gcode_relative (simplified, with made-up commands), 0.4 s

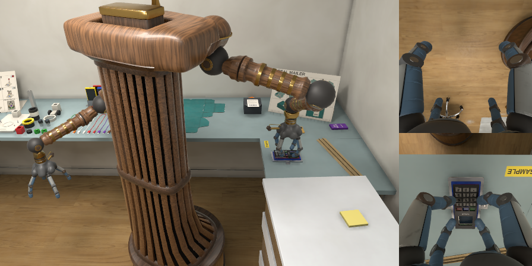R 435 -488 827, 0 0 -100, 96 -27 0, 71, tips 0 -44 178, 47 2 178, 2 46 179, -46 -2 179. L -334 622 662, 0 0 -100, 96 -27 0, 195, tips 0 110 179, 110 0 179, 0 -110 179, -110 0 179. Base. Camera -1053 -931 1866, 70 48 -52, 54 -84 -4

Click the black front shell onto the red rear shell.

T1 G91 G1 X0.9 Y-1.1 Z-3.2 A0.0 B0.0 C0.5 S55.9
T1 M100 (thumb) 0.0 -0.9 0.1
T1 M100 (index) 1.3 0.3 0.5
T1 M100 (middle) 0.6 0.9 0.7
T1 M100 (ring) -1.3 0.2 0.0
